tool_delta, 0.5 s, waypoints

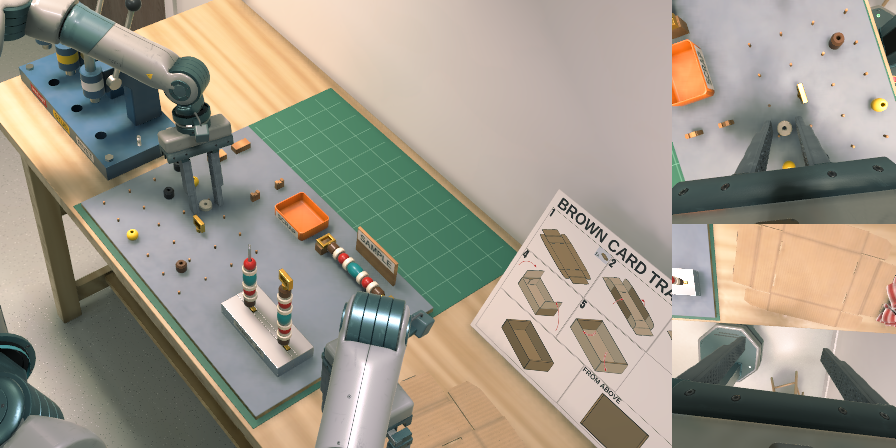R 96 1207 715, 0 100 0, 55 0 -84, 128. L -171 1452 1378, 12 97 -23, -88 0 -47, 39. Base. Camera 1480, 4 74 68, 100 -5 0

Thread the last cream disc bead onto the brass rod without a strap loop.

R500500500500500500500 L504500485500500500461 B500500500
